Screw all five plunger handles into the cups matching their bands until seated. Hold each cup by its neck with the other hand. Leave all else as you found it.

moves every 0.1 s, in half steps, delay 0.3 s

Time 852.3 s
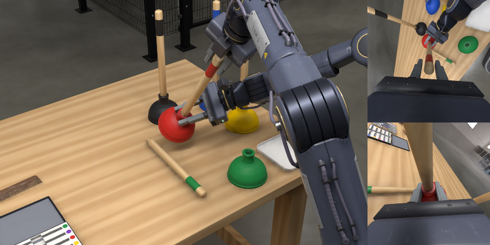C534 R491685537406534494476445580032e612627519 L514631507468583546580550467032e547598405

L502498497540396443500
L502498497539398444500
L500498497540398443500
L501498498540398443500
L501498498538398441500
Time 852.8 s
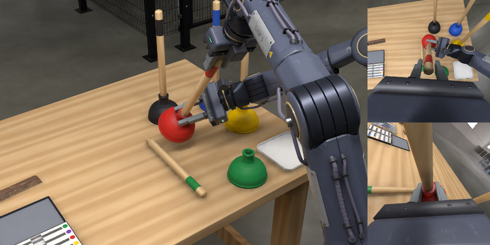C534 R491685537406534494476445580032e612627519 L515631507468583546586505551032e550597405

L501500498538396441500
L501500498540398443500
L502498497540398443500
L502498497540398443500
L501498498539398444500
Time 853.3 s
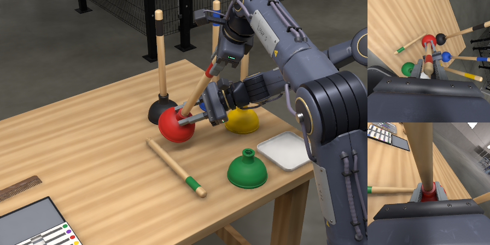C534 R491685537406534494476445580032e612627519 L514631508468583546503452588032e554597406

L501498498539398444468
L501498498530422457500
L500498497515462479500
hold
hold
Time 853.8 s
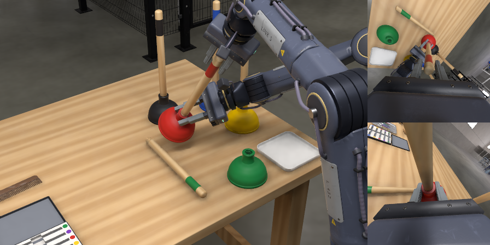C534 R491685537406534494476445580032e612627519 L515631508468583546417452528032e559596407

hold
hold
L502500497490526515500
L501500498476564537500
L501500498466592552500
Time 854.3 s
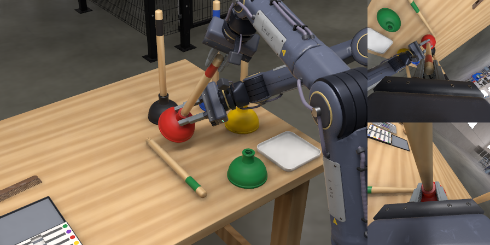C534 R491685537406534495476445580032e612627519 L514631508468583546409460510021e560596408

L501500498460602557500
L500500497460602557500
L500500497460602557500
L500498497460604557500
L501498498460602557500
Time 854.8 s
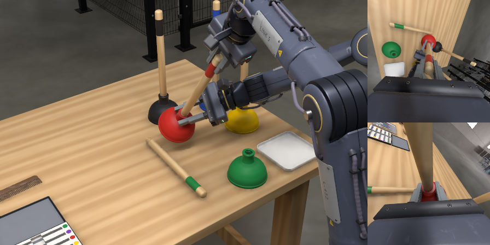C534 R491685537406533494476446580032e612627519 L515631508468583546456444570021e557596407

L502500497460602557500
L502500497460604557500
L500500497459604559500
L501500498459602559500
L501500498459602559500
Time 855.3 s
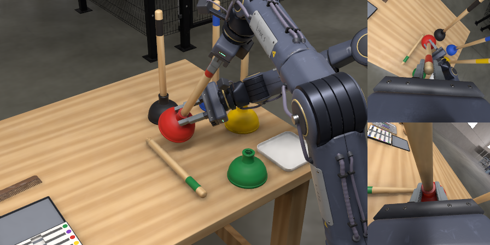C534 R491685537406534494476446580032e612627519 L514631508468582547556476580021e552597405

L500500497459602559500
L500500497459602559500
L500500497460600557500
L501500498462600559500
L501500498462602559500
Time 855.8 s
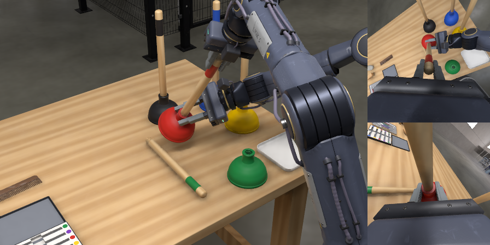C534 R491685537406533494476446580032e612627519 L514631508469583547593536500021e548598405

L501498498460604560500
L501498498460602557500
L501500498460602557500
R501498498 L501498498507484490500
hold
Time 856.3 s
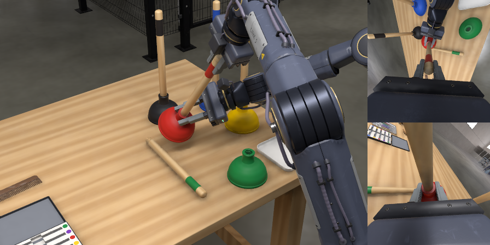C534 R491685537406533495476446580032e612628519 L514631508468583546517553417021e544600405

hold
hold
hold
L501498498490528518500
L502498497480556532500
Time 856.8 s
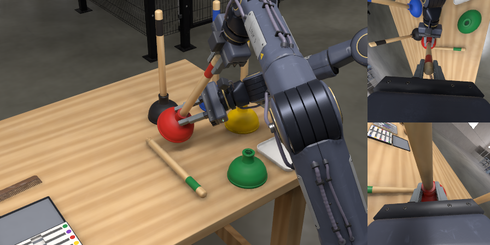C534 R491685537406534494475446580031e611627518 L514631508468583546525554420021e544600405

L502498497473572539500
L501498498474568538516
L501498498482546526500
hold
hold
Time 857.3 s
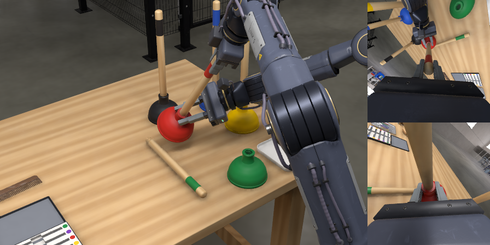C534 R491684537406533495476446581031e612628519 L514631508468583546482543411022e543600405

hold
hold
L503496495
L509480487
L517458475
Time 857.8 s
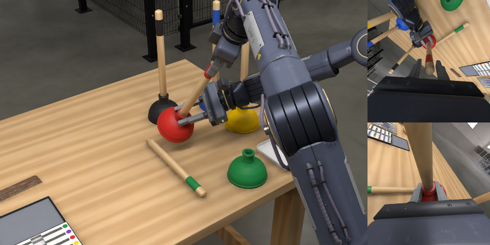C534 R491685537406534494476445580031e612627519 L514631508468583546467536413037e542600405

L525436464
R504498498497502500500 L529432459
R512500504491506496500 L521452470
R524502512483512493500 L506480487
R533506518474520489500
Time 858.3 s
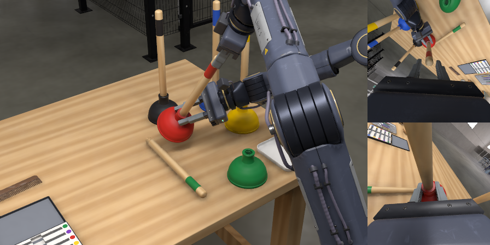C534 R491685537406534495476446581031e612627519 L519620502468583546467536413037e544598401

R542510524468526487500 L500504497501498498500
R543510525466528486500 L498524496505482489500
R544510524466528486500 L491548496509464477500
R546508525466530489500 L483576496511446466500
R544510524468530490500 L480592493514432459500
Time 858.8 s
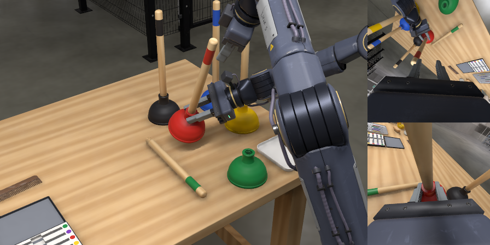C534 R498687541409541501486465593031e614623516 L519619500469583546469537413037e545598400

R542518524470528491500 L481600492515426457500
R537526521472526491500 L480602491515424457500
R525542513483518493500 L479600492514424459500
R512548504492508497500 L479602492513422460500
R504542501 L480602493512420462500
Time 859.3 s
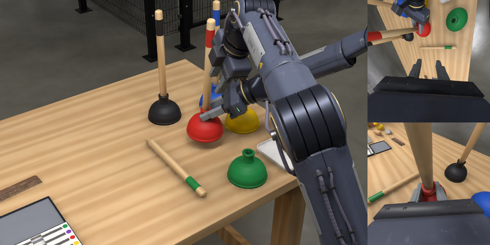C534 R509691548415551510509494599031e616616510 L515640499473588540531547418037e543598399

R502522501 L480600493509420462500
R501508498 L480598493508420464500
L480598493508420467500
L481602492508418467500
L481598492507418469500
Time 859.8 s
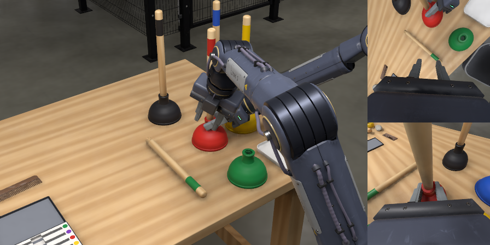C534 R511700550417554512514500599031e616620514 L509667498479592532589532467037e541600403

L483588493504426473500
L486574495503438478500
L489554495503454485500
R501500498500502500521 L491538496502466490500
L497520498502482494500
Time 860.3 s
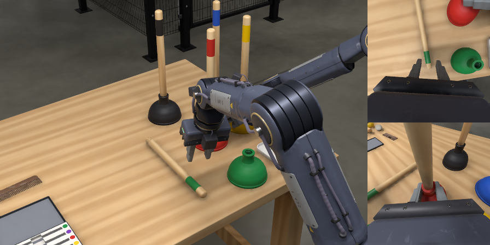C534 R511700549417554512514500599031e616620514 L504692497484596524593506535037e538605413

hold
hold
hold
hold
hold
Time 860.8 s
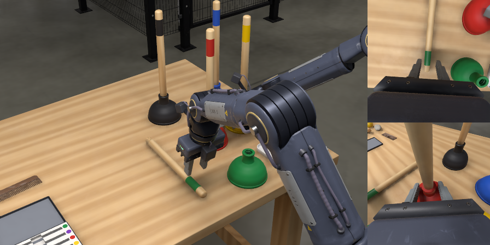C534 R511700549417554513515500599052e616620514 L502699496486596522584499554037e537608418

hold
R523480494
R547462489500498500500
R569448478501490498500
R573450461501478496500
R565466445502462494500
R550488432500450493500
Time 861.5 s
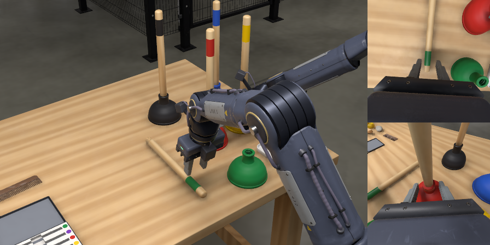C534 R516696549417554513515500599052e620617512 L502699496486596523585499553037e537607418

R542500429499444494500
R542498429500442497500
R544498430498442499500
R543498428497442500500
R540498433498446503500
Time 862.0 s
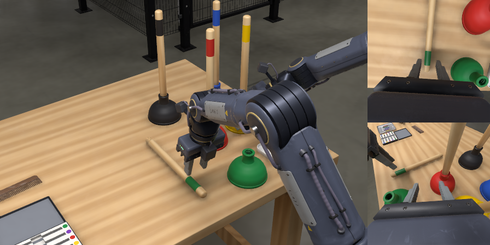C534 R532690534420558481477499597052e629609506 L502699496486596523585500553037e537608418

R534496444498454503500
R528496456498464503500
R521498466498472503500
R513498478498484503500
R505498489499492502500
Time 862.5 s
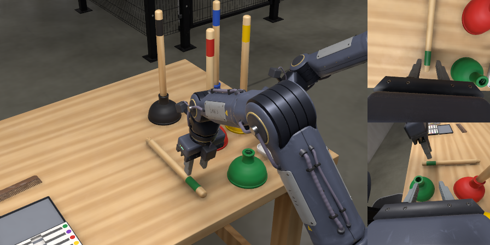C534 R541689519434556450439500579052e629610508 L502699496486596523585500553037e537607418

hold
hold
hold
R494510491 L499512502
R487524481500500500497 L495528504
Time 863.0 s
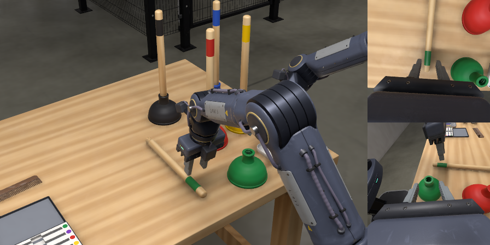C534 R544689514441554440429499570052e629611510 L502699496486596523585500553037e537607418

R476536471498498499500 L494544505
R471540468 L494552505499500502497
R471534468 L498548503499500502496
R477526474 L499540502
R482518480500502500497 L501528498
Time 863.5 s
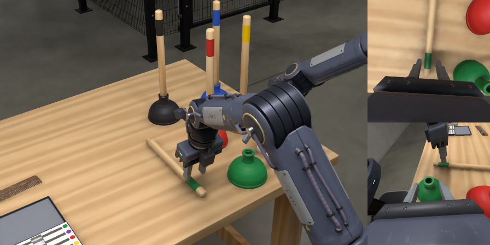C534 R540696510442554439428500569052e624614511 L501707498486597522584500554037e535611422

R487514484 L501520498
R494504491500500500497 L501508498
hold
R501500498502500501497
L501498498500500500497
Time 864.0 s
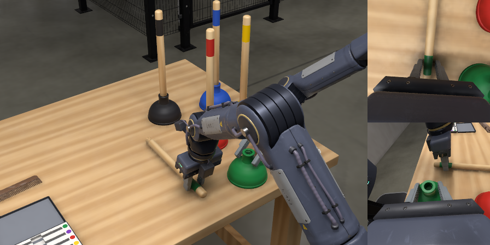C534 R535701505441554440428500570043e621616512 L501715498486597522584500554033e534613425

R501500498500500500497
hold
R501500498501500498497
L501500498500500500497
R501500498500500500497
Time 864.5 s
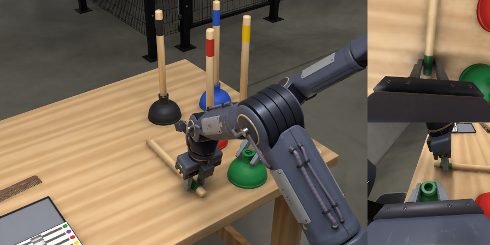C534 R535701505441554439428500570038e621616512 L501715498486597522584500554030e534613425

L500498497500500500497
R501500498500500500497
L501498498500500500497
hold
R501500498501500498496 L501498498500500500497
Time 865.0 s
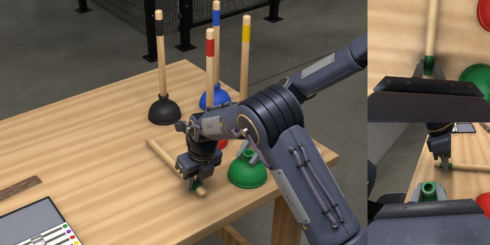C534 R535700505441554439428500570031e621616512 L501715498486597522584501554024e534613426

R501500498501500498509
hold
R501502498500500500497 L500490500502500501496
R501502498500500500496 L500478500505500503509
R501500498500500500509 L499456502511500505500
